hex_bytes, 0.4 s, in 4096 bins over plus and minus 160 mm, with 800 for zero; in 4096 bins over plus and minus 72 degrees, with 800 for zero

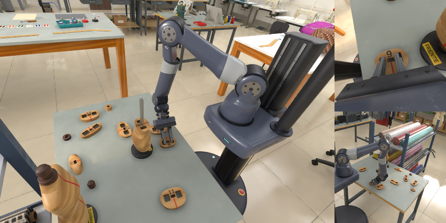R 65 685 569, 25 74 -62, -93 1 -37, 27. Base. Camera 1448, 6 65 76, 100 -9 0

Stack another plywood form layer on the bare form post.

89D80974A800800800FFF800800800
